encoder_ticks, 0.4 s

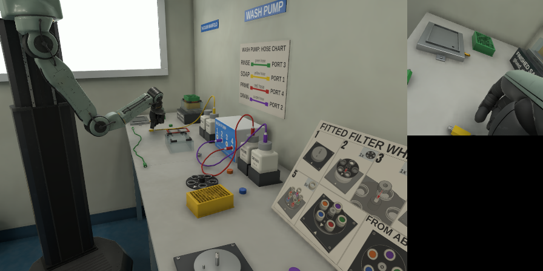R joints -89 21 95 32 -91 -34, -43 557 26, -15 -9 -98, -69 73 3, 11, tips 22 35 129, 23 78 131, 8 53 90, -13 48 79. Torso joints 685. Base. Camera 1403 -246 458, -74 61 -29, 64 77 -1
1036,2282,3127,2416,1017,1667,11,22,35,129,23,78,131,8,53,90,-13,48,79,685,0,0,2048

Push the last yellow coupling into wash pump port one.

1030,2262,3099,2419,1062,1638,11,23,35,129,23,79,130,8,53,90,-14,49,79,685,0,0,2048
